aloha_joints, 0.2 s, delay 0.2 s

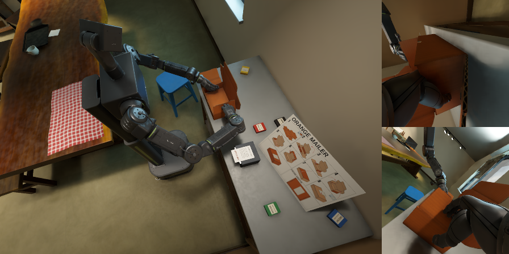R joints 43 36 -48 70 112 -70 -83, 529 -136 107, 0 38 -92, 0 92 38, 49, tips 13 8 104, 18 70 105, 3 70 105, -10 71 102, -23 73 92. L joints 18 37 -45 92 50 -18 -80, 554 129 37, 83 3 -56, -4 100 0, 0, tips 13 -38 102, 19 -48 103, 4 -48 101, -10 -64 102, -23 -66 92. Torso joints 831. Base. Camera 305 -661 1119, -1 45 -89, 95 -27 -14
[0.318, 0.640, -0.784, 1.610, 0.869, -0.315, -1.393, 0.00, 0.013, -0.038, 0.102, 0.019, -0.048, 0.103, 0.004, -0.048, 0.101, -0.010, -0.064, 0.102, -0.023, -0.066, 0.092, 0.752, 0.632, -0.836, 1.217, 1.952, -1.220, -1.449, 0.61, 0.013, 0.008, 0.104, 0.018, 0.070, 0.105, 0.003, 0.070, 0.105, -0.010, 0.071, 0.102, -0.023, 0.073, 0.092, 0.831, 0.000, 0.000, 0.000]

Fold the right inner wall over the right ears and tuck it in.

[0.320, 0.642, -0.799, 1.594, 0.878, -0.283, -1.411, 0.00, 0.017, -0.056, 0.093, 0.017, -0.040, 0.099, 0.004, -0.042, 0.096, -0.010, -0.064, 0.102, -0.024, -0.066, 0.091, 0.809, 0.568, -0.958, 1.261, 1.780, -1.133, -1.285, 0.62, 0.013, 0.008, 0.104, 0.018, 0.071, 0.105, 0.004, 0.072, 0.105, -0.010, 0.071, 0.102, -0.023, 0.073, 0.092, 0.831, 0.000, 0.000, 0.000]
